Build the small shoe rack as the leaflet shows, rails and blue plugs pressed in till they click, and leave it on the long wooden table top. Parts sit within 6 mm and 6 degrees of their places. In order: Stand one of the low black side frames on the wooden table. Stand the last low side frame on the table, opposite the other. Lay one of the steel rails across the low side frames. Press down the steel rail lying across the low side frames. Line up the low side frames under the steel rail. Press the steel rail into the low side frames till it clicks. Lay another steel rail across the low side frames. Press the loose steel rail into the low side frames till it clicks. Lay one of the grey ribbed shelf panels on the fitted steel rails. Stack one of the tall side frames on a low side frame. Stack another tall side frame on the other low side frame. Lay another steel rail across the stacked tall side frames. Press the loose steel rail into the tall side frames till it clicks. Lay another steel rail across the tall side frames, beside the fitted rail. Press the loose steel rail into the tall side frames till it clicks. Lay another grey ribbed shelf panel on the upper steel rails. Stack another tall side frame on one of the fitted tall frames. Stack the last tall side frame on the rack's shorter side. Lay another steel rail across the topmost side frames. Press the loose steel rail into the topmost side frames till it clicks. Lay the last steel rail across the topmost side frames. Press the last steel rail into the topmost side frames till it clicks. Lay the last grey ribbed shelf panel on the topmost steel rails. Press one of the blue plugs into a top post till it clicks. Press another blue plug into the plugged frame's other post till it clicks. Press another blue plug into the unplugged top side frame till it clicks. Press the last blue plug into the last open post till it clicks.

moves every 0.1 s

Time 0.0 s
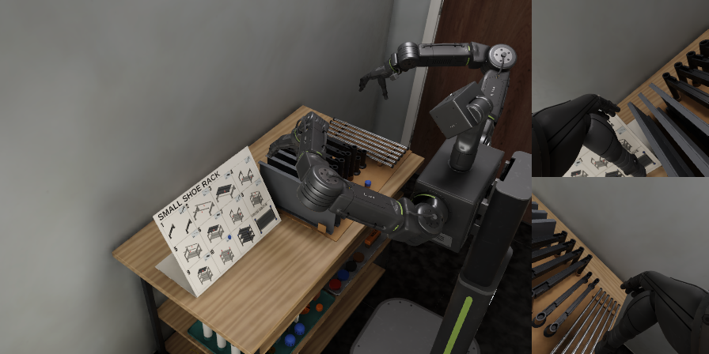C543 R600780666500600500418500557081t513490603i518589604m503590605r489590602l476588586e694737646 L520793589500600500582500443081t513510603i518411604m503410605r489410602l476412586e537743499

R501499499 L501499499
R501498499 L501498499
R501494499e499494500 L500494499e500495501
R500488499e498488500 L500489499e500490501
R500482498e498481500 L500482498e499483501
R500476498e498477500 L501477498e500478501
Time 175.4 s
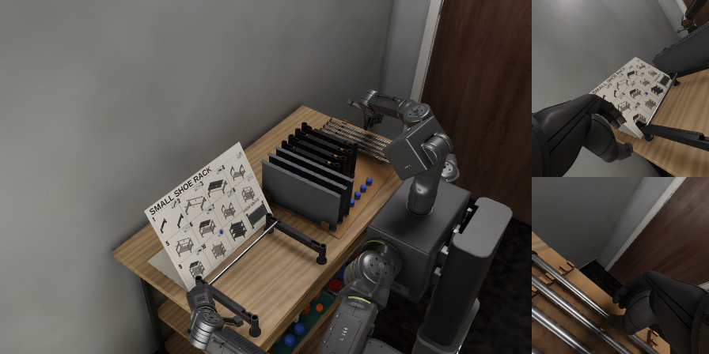C543 R607842699490600498556507583017t513524604i520554605m505553605r492534556l482533550e631775614 L463812462498589546525545414031t509482604i517439605m503439605r492466556l482467550e531781384

L494486459511514502500
L496491475507509501500
L498495488
hold
L501499499
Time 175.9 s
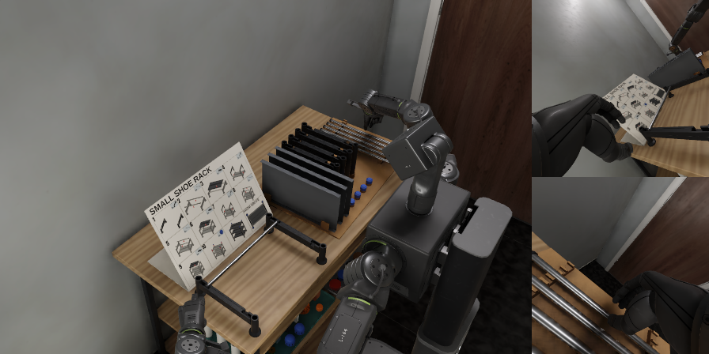C543 R607842699490600498556507583017t513524604i520554605m505553605r492534556l482533550e631775615 L461808452503583556513555417031t509482604i517439605m503439605r492466556l482467550e531782385

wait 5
L501499500
hold
hold
R501507499500499500500
R501513499
R501516499
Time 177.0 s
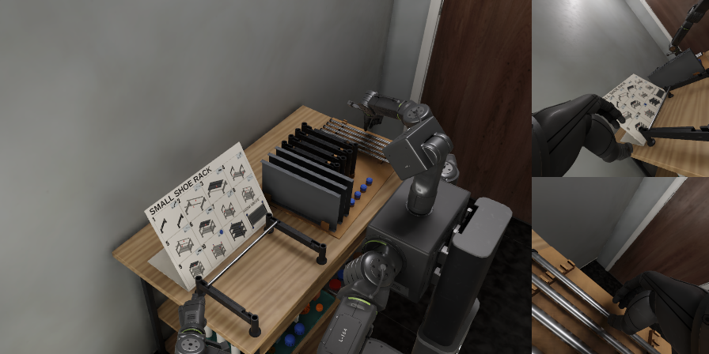C543 R607844699490600498555507583017t513524604i520554605m505553605r492534556l482533550e630776614 L462808452503583555513555417031t509482604i517439605m503439605r492466556l482467550e531782385

R501515499
R502512499
R502511499
R501509499
R500508499
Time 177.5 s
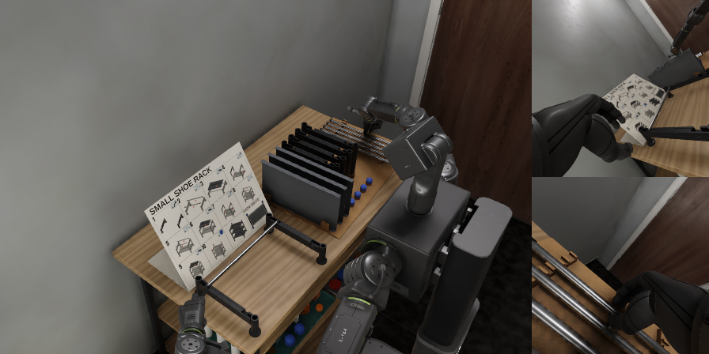C543 R607850699490600498555507583017t513524604i520554605m505553605r492534556l482533550e628779614 L462808452503583555513555417031t509482604i517439605m503439605r492466556l482467550e531782385

R500505499
hold
hold
hold
Rt499500500i498496500m498497500
Rt500511500
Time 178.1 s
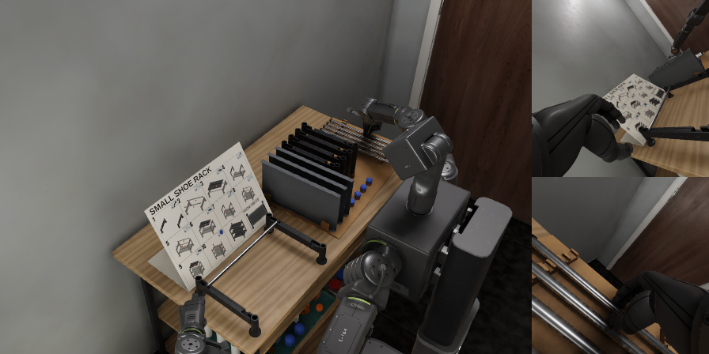C543 R607851699490600498555507583015t513525604i519553606m505553605r492534556l482533550e628780614 L462808452503583555513555417031t509482604i517439605m503439605r492466556l482467550e531782385

hold
hold
Ri499498499m500498500
Ri499496498m500497500
Ri499494498m501495500
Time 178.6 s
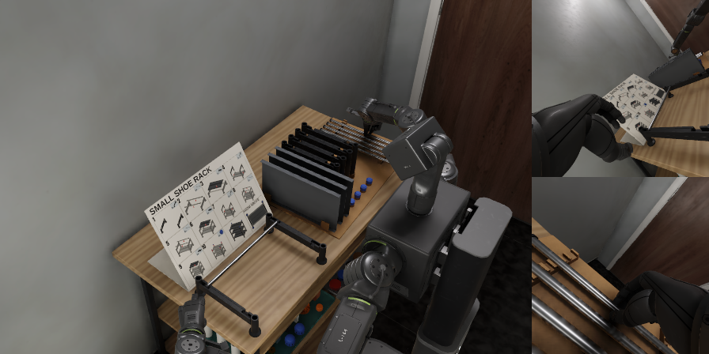C543 R607851698490600498555507583009t513530605i517552606m503551606r492534556l482533550e628780614 L462808452503583555513555417031t509482604i517439605m503439605r492466556l482467550e531782385

R501500500i500493498m501494499
Ri500492498m501494498
Rm500494497
hold
hold
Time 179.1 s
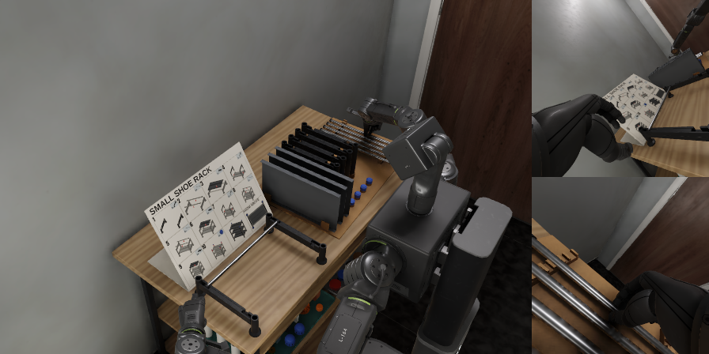C543 R607851699490600498555507583008t513528606i517549605m504549605r492534556l482533550e628780614 L462808452503583555513555417031t509482604i517439605m503439605r492466556l482467550e531782385

R501495499
R501490499
R501484499
R501479499
R500472499
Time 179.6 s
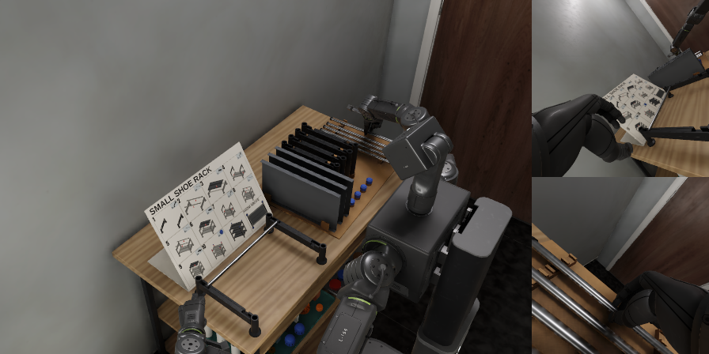C543 R607847699490600498555507583008t513528606i517548605m504548605r492534556l482533550e630777614 L462808452503583555513555417031t509482604i517439605m503439605r492466556l482467550e531782385

R501469499e510483501
R501476499e505484501
R501486499e502492500
Re499496500
hold
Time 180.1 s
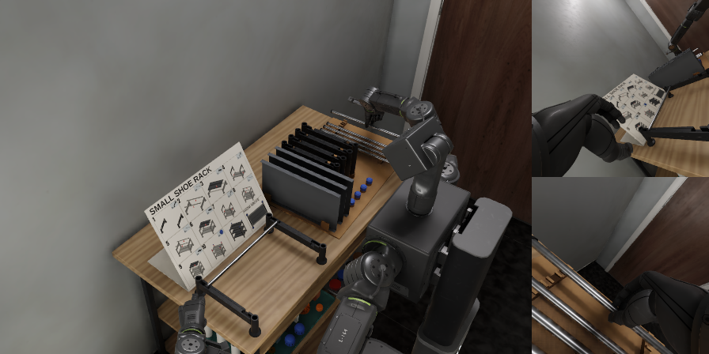C543 R607839699490600498555507583008t513528606i517548605m504548605r492534556l482533550e633772615 L462808452503583555513555417031t509482604i517439605m503439605r492466556l482467550e531782385

hold
hold
R499477495502498503500
R497455490504496505500
R493439480506494508500
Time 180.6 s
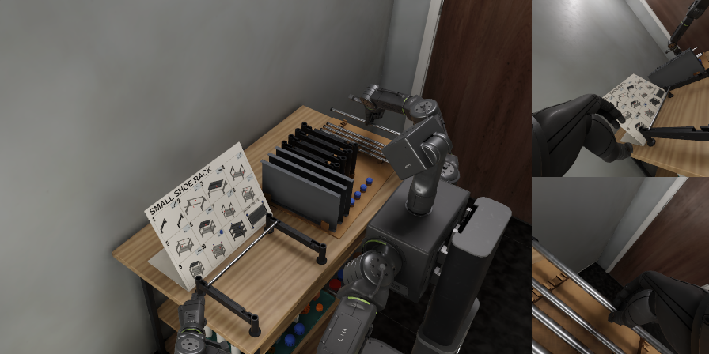C543 R606833698488599500553506584008t513528606i517548605m504548605r492534556l482533550e637769614 L461808452503583555513555417031t509482604i517439605m503439605r492466556l482467550e531782385

R490439471506493509500
R485446461505492510500
R481453454504492511500
R477461448502491513500
R475467444501490515500
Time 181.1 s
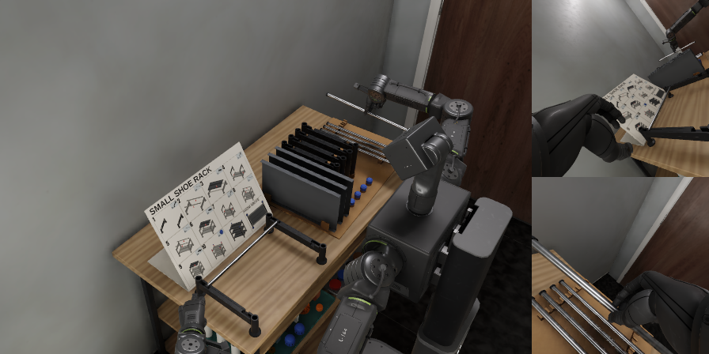C543 R599811682474596506543506590008t513528606i517548605m504548605r492534556l482533550e658767608 L462808452503583555513555417031t509482604i517439605m503439605r492466556l482467550e530782385

R474473441499489517500
R474478439498489518500
R473483437496489517500
R472487437494489516500
R471490437491490514500e511508492
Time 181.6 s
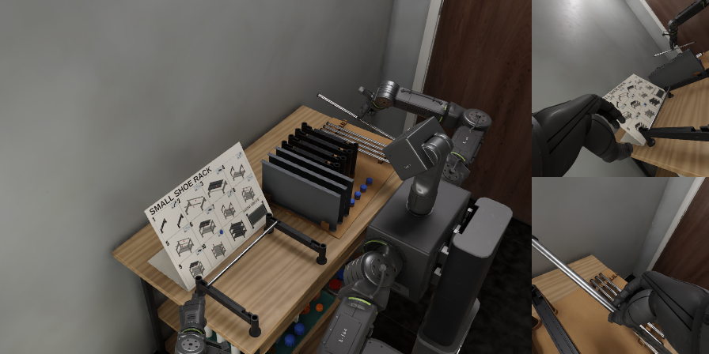C543 R587802657451587499526516595008t513528606i517548605m504548605r492534556l482533550e670772602 L462808452503583555513555417031t509482604i517439605m503439605r492466556l482467550e530782385

R471493437490490511500e506506495
R471495436490487507500e500502499
R470496436492485503500e495496503
R470497436494483499500
R469499435495484496500
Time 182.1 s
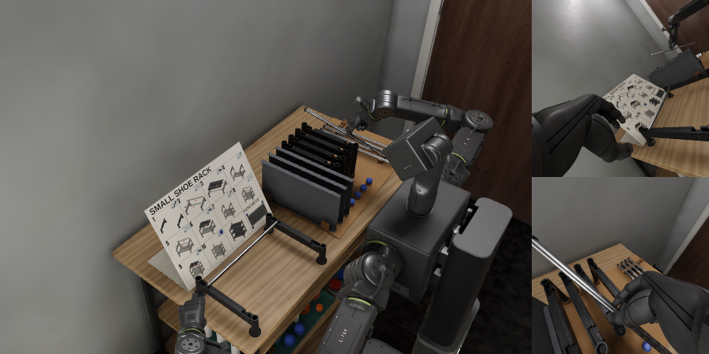C543 R574799630445581480507529596008t513528606i517548605m504548605r492534556l482533550e670772602 L462808452503583555513555417031t509482604i517439605m503439605r492466556l482467550e530782385

R468499435496485493500
R468500435497486490500e462471518
R468500435498486489500
R469500436499486489500
R469500435500485490500e443454510
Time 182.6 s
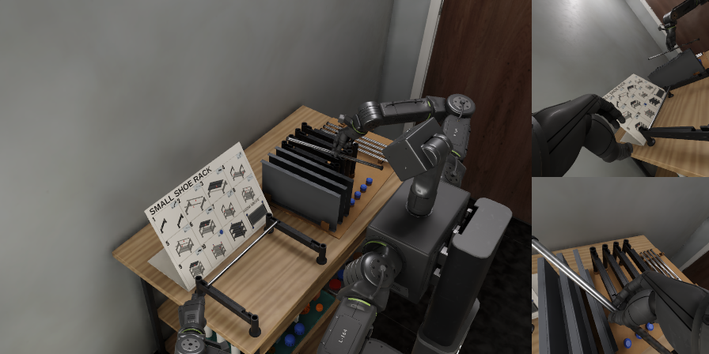C543 R560800603462586467492532594008t513528606i517548605m504548605r492534556l482533550e654760609 L461808452503583555513555417031t509482604i517439605m503439605r492466556l482467550e530783385

R469500435501485491500e438449504
R469501435501485492500e435445496
R469502435501484493500e432448488
R469503435501484494500e430457483
R469503435501483495500e430467480 L502499500
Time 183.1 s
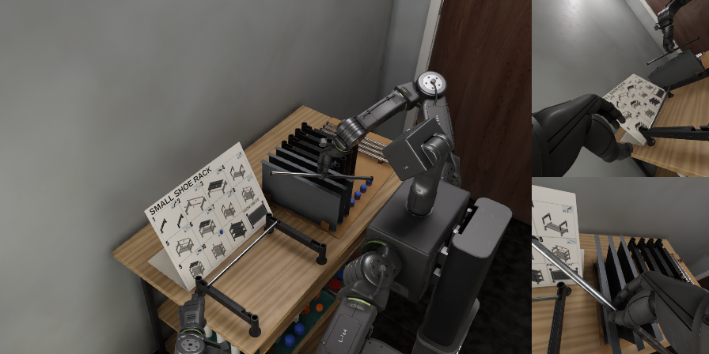C543 R547800575480591463475532591008t513528606i517548605m504548605r492534556l482533550e626739608 L461808451503583555513555417031t509482604i517439605m503439605r492466556l482467550e530782385

R469505435501483496500e430477477 L502499500
R469506435501483497500e431483473
R469509435502483497500e431489469
R469510435502483498500e433493464
R470513435502483498500e435499461
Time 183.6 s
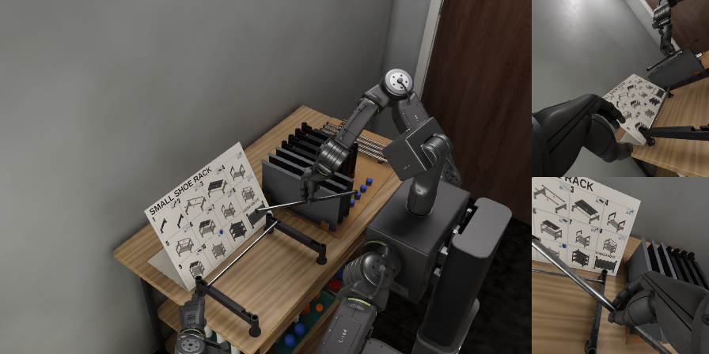C543 R534804549495593463455531584008t513528606i517548605m504548605r492534556l482533550e597731596 L462808451503583555513555417031t509482604i517439605m503439605r492466556l482467550e531783385

R470516435502483498500e438504458
R471520437502483498500e442510456
R472524438502483498500e445515454
R474530441502483499500e450522457
R476535445502483499500e452538463
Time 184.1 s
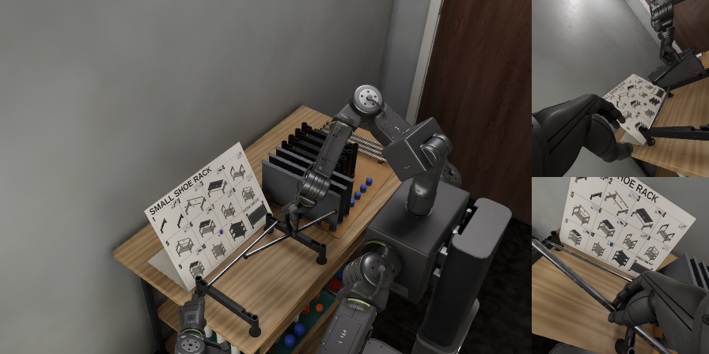C543 R521812523507594468437530572008t513528606i517548605m504548605r492534556l482533550e572735578 L461808451503583555513555417031t509482604i517439605m503439605r492466556l482467550e531783385

R480541454502484499500e458556476
R484544464501485499500e466567486
R489545476501487499500e476568494
R494541485501489500500e485561497
R498529492501493500500e492543499
